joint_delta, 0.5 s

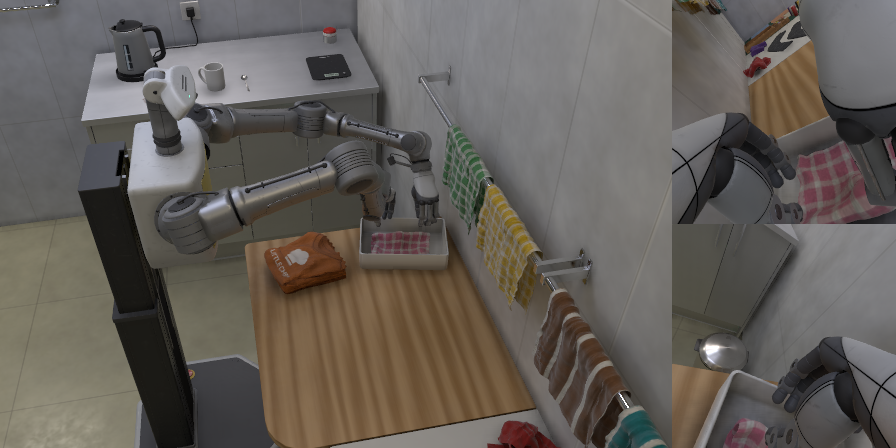R joints 105 15 -131 87 30 -5 94, 622 155 107, -1 -3 -100, 46 89 -3, 24, tips 15 30 134, 25 71 135, 6 71 135, -11 71 132. L joints 67 36 -59 62 105 -65 -58, 747 127 108, -1 -3 -100, -6 100 -3, 24, tips 15 -30 134, 25 -71 135, 6 -71 135, -11 -71 132. Torso joints 764. Base. Camera 240 -1406 1400, 12 76 -63, 98 -18 -3

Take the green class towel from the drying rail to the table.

R475577542574434443510523t498488500i500513500m500513500r500514500 L484550481623465571624523t498512500i500487500m500488500r500487500 B500500500
